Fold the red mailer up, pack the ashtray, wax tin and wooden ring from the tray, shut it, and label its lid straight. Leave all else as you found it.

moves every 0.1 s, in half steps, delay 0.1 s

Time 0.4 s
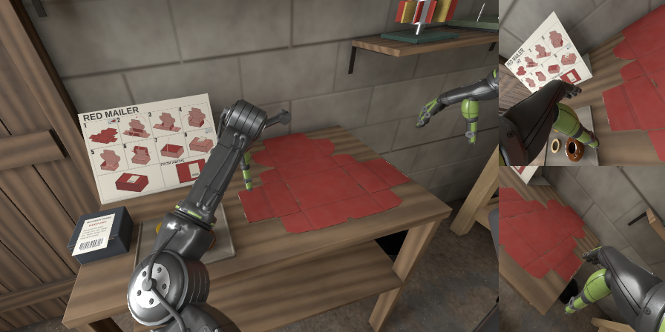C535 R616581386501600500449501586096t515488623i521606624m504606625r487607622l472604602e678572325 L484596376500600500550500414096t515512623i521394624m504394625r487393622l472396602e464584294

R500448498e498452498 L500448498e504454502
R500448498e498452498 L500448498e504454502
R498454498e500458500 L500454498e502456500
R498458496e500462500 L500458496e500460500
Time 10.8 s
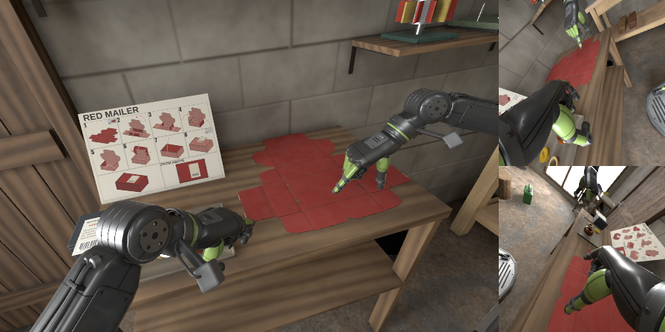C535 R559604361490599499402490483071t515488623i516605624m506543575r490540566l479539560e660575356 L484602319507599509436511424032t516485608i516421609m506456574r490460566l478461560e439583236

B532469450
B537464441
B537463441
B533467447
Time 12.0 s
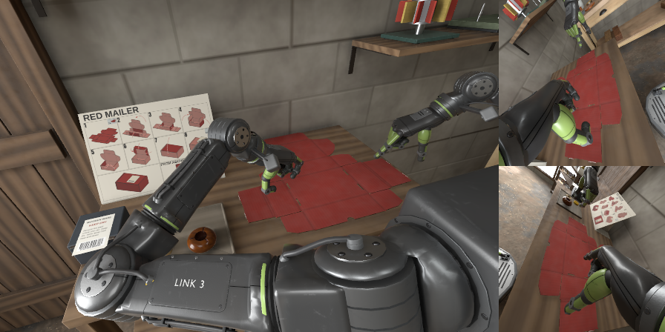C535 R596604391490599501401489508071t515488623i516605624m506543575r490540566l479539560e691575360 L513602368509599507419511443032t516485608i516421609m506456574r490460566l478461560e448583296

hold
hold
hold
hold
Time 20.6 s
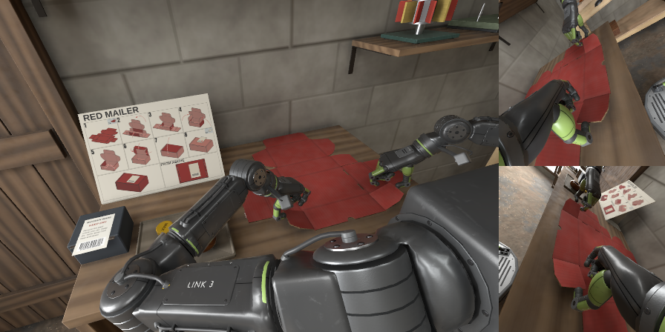C535 R592629389490600502401490509028t515517606i516577608m507543575r490540566l479539559e690584360 L520627370508599506419510443029t516483607i516423608m506456574r490460567l479461560e451594297

R464484488 L537482508
R462492487 L539492509t502498498
R462498487t503499499 L539500511t501501499
R461504489t503496501 L537504510t501504501
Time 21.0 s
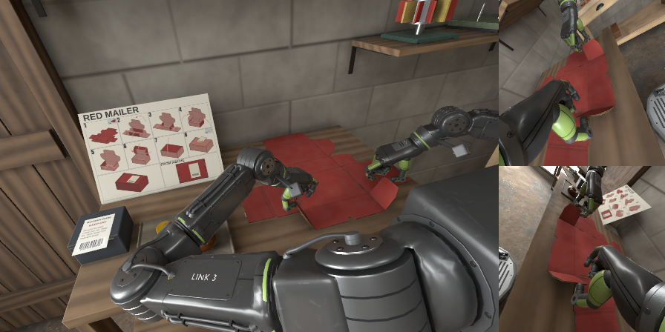C535 R586623387490599501401490509021t517523604i516577608m507543575r490540566l479539559e685585365 L526621371509599506419511443022t518476603i516423608m506456574r490460567l479461560e453595304

R463510490t502494502 L535510510
R466514489t502495502i500498500 L533514509i500503500
R470516490t503495502 L531514508t501505502
R474516489t501498503i501495500 L529506508t499504502i501505500
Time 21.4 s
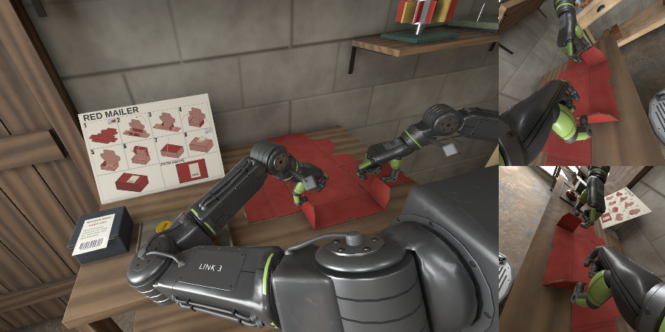C535 R579622385490600501401490509023t518521605i516576608m507543575r490540566l479539559e680587369 L533622373509599505419510443024t518479605i516424608m506456574r490460567l479461560e456598310

R474502491t498504500i500498499m500500499r500500499 L528498504t499498500i501504498r500500499l500500499
R475500487t498511498i501493497m500500497r500500497l500500498 L527500499t498491499i501509497m500500497r500500497l500500498
R478506488t499516496i502489495l500500497 L525508499t500484496i502512494l500500497
R480514490499500502500t500515495i502488495m500500497r500500497l501500497 L522514502t501485496i502512495m500500497r500500497l501500497
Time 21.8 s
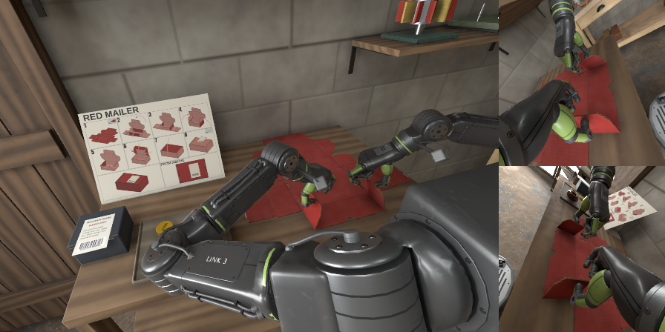C535 R573624383490599501401490509016t517526605i517570606m507543573r490540565l479539558e676589372 L539623375509599506419511443017t517476605i517431606m506456572r490460565l479461558e459600314

R483520493t500506499i500496499m500500497r500500497l501501497 L518520501t501494499i501503499m500500497r500500497
R486524492t501503501i500499502m500500497r500500497 L515524500t501497501i500502502m500500497r500500497l501499498
R491526493i500500503m500500497r500500497l500500498 L511526499t500501502i499499503m500500497r500500497l500500498
R493526494t501500502i500500502m500500497r500501498l500501499e498508499 L509526498t500502502i499499503r500499498l500499499
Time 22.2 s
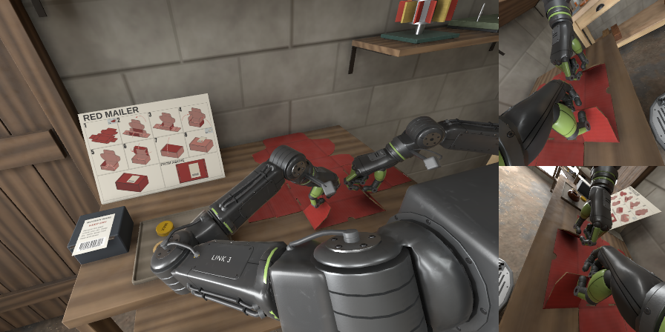C535 R570629382489599500401489509002t518536603i518563604m507543569r490540561l479540555e673592372 L543627375510599506419511443003t518465604i519439604m506456569r490460561l479460555e461603315

R493526494t500501501i500498501m500501498 L509526498t500501501i500500502m501500500r500499500
R491524495t500502500i500496500m500501500 L509524498t500498500i500502500m500500501
R493524496t499493503i500500502m500500506r500500503l500499503 L508524500t500502502i500500501m500500506r500500506l500501505
R495522496t499492503i500500502m499500506 L506522500t500504502
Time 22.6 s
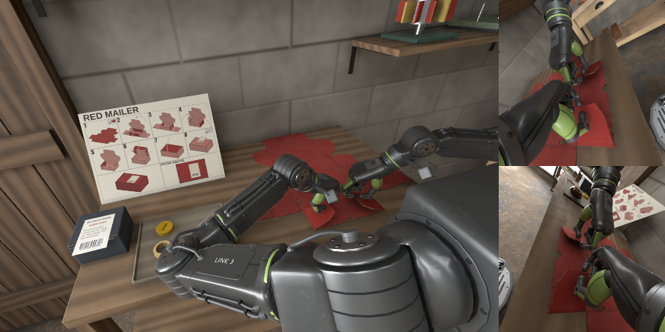C535 R568635381489599500401489509000t518537604i518562607m507544567r490541560l479541554e672594372 L544633375509599505419511442003t518465604i518439607m507456568r490459561l479460555e462606314

R499514498t499491503i500501501m499500506 L504512499t500505503i500498501m500500502
R501502498t499491503i500503500m500500502r500500502l500500502 L502500499t500507504i500497500m500500502
R512474503t499491503i500503499m500500502r500500502 L488474497t500508504m500500502
R525446507t499490503i499505498m500500501l500500502 L474446495t499511504i499494499
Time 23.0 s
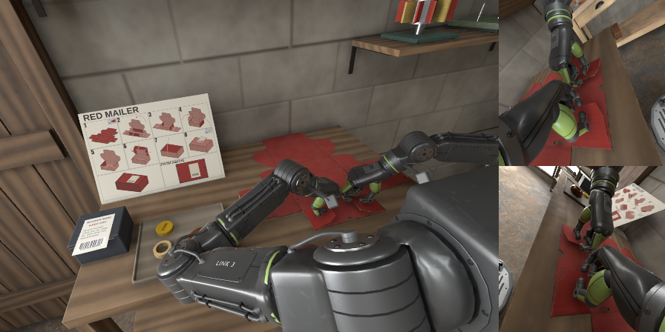C535 R568637381488599500401488509006t517532605i518563609m506543574r490541563l479539557e673595371 L545635375510599506419512442004t518466604i518438609m506457572r490460566l479461559e463606313

R531436515t500496500i499504498r500500502 L465436499
R530440521i499506499 L464440504t499504499i499493499
R524450534t500501499i499503500l500500501 L462452519t500500499i500497500
R522460548t500498499i500504500 L456462531t500502498i500496500
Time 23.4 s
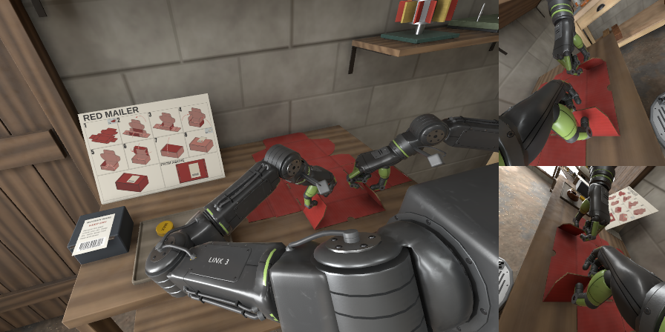C535 R575624385489599501401489509018t517523607i517570607m506543574r490541566l478539559e677587371 L537622376510599506419511443019t517477608i517430607m506457574r490460566l479461559e458598313

R518470555i500502500 L456470538t500502499i500498500
R518474557t499495500i499505500 L456474540t499505500i499495500
R518476563t499496500 L452476547t499504500
R519480574t499496500i499504500 L448482554t499504500i499496500
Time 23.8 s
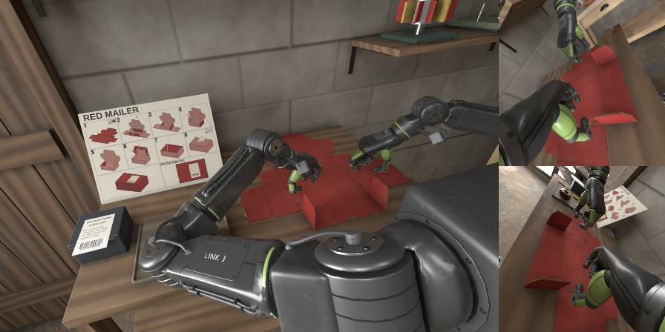C535 R579618398489599500401489509023t516520606i516574607m506543574r490541566l478539559e677585372 L527616385510599506419511443024t516480607i517426608m506457574r490460566l479461559e458595315

R515492587t500497500 L442496567t500503500
R513508597e467502522 L439508579
R509522602i500501500e460504524 L440522583
R507528602e451508526 L444530584
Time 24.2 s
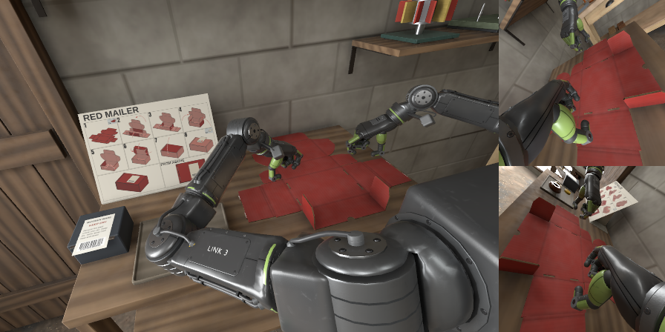C535 R582618417489599500401489509028t516517607i516577607m506543574r490541566l478539559e670585376 L515616400510599505419512443028t516483607i516423608m506457574r490460566l479461559e461594322

R505530595e445510526 L447534579
R505532586e443508526 L451532574501500502500
R504538568 L462538556
R502546544 L475544537
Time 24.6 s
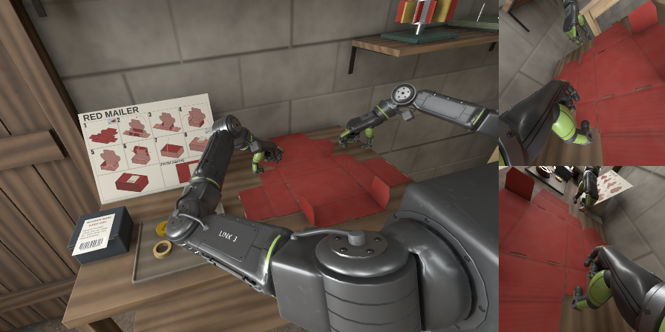C535 R583625438489599500401489509029t516517607i516577607m506543574r490541566l478539559e659587382 L504624417510599505419511443029t516484607i516423608m506457574r490460566l479461559e469594332

R502548521 L489550516
R501548504 L497550503
R501530498 L501530498
hold
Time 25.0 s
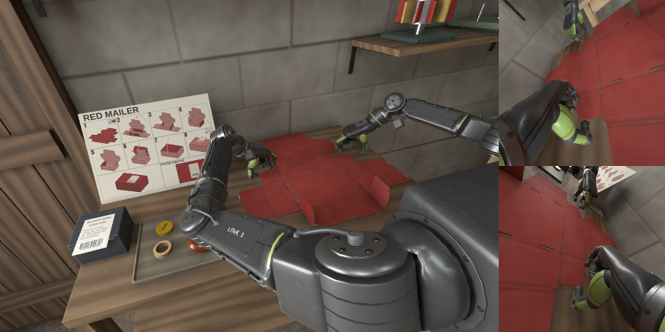C535 R583636442489599500401489509029t516517607i516577607m506543574r490541566l478539559e656591382 L501634421510599505419511443029t516484607i516423608m506457574r490460566l479461559e471597333

hold
L501498498
R501498498 L499500498
R504504501 L501504498
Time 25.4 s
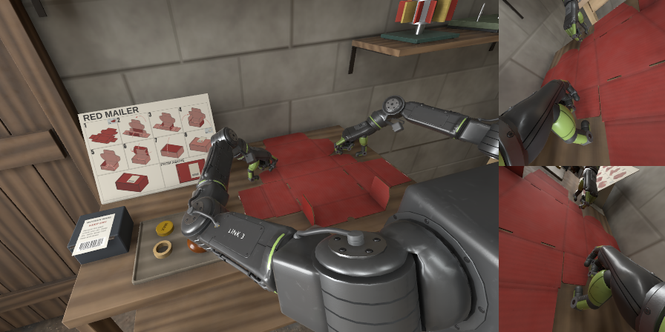C535 R583636442489599501401489509029t516517607i516577607m506543574r490541566l478539559e656591382 L501635421509599506419511443029t516484607i516423608m506457574r490460566l479461559e471597333

R506510502 L501508498
R502508499 L502506501
R499504498 L502502501
R497502497 L504502499
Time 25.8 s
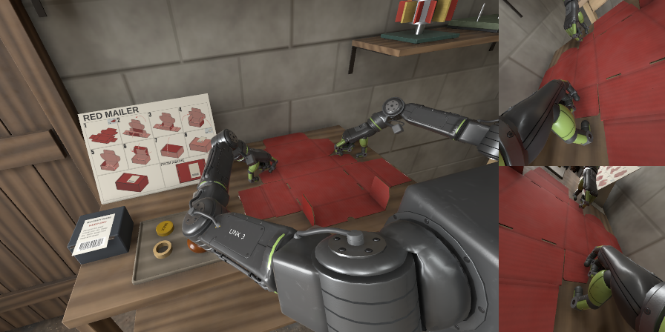C535 R584638443489599501401489509029t516517607i516577607m506543574r490541566l478539559e655592382 L501636421509599506419511443029t516484607i516423608m506457574r490460566l479461559e472598333

R495502496 L504502499
R493502496 L509502498
R493502496 L511500499
R491504495 L512500501
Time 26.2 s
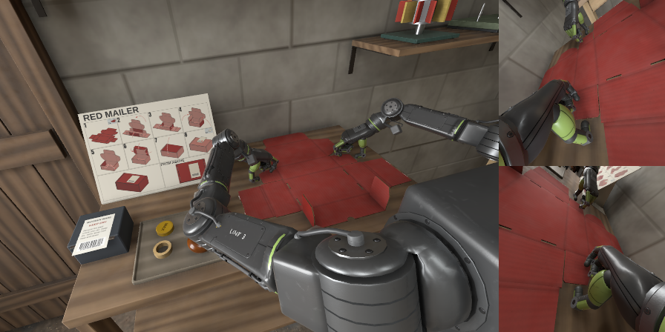C535 R582638442489599501401489509029t516517607i516577607m506543574r490541566l478539559e654592382 L503636421509599506419511443029t516484607i516423608m506457574r490460566l479461559e472598333

R491504495 L510500501
R491502495 L508502500
R493502496 L508502500
R491502495 L508500500t500499500
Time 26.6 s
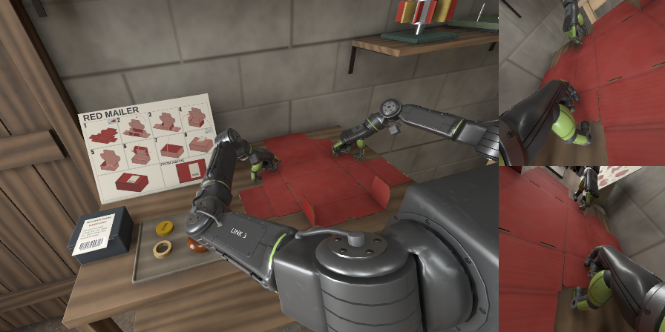C535 R581638442490599501401490509030t516516607i516577607m506543574r490541566l478539559e654592382 L504636422509599506419511443030t516485607i516423608m506457574r490460566l479461559e473598334

L508502500
R493502494 L508500500
R493500494t501502499 Lt501498499
hold
Rt502503499 Lt501497499
hold
Lt502497499
Rt502503499 Lt502496499
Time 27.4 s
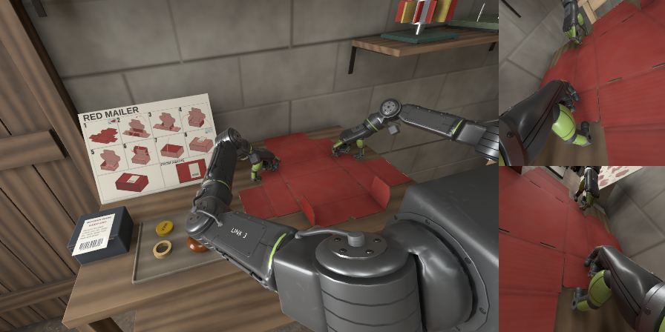C535 R581638442490599501401490509030t515515607i516577607m506543574r490541566l478539559e654592382 L504636422509599506419510443030t515485607i516423608m506457574r490460566l479461559e473598334

R489498495 L512498501502500501500
R488494492t502504499 L514494502
R486488492 L516488502t502496498
R486480492 L516480500
R486472492t504505497 L516472500t503495497
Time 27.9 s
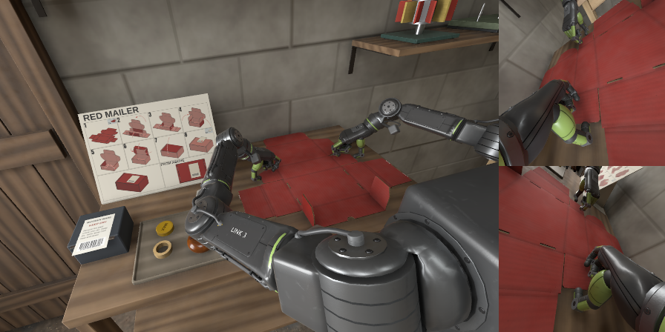C535 R581637442490599501401490509031t514514608i516577607m506543574r490541566l478539559e654592382 L504635422508600506419510443031t515485608i516423608m506457574r490460566l479461559e473597334

R484468491 L518468501t503494497
R480466490t504506496 L520468501t503494496
R476468489 L524468503t503494496
R472470488 L530470504
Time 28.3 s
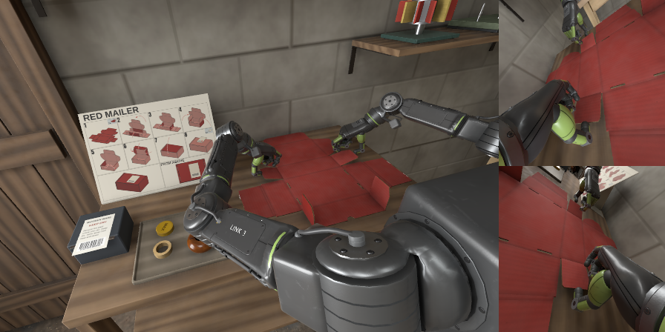C535 R580631442490599501401490509029t515516607i516577607m506543574r490541566l478539559e654589383 L505629422508600506419510443029t515484607i516423608m506457574r490460566l479461559e472595335

R468474487499498502500t504504497 L534474505
R464482486t504503498 L537482508
R462490487t504501499 L539490509
R460498487t503499500 L540498507t502501499
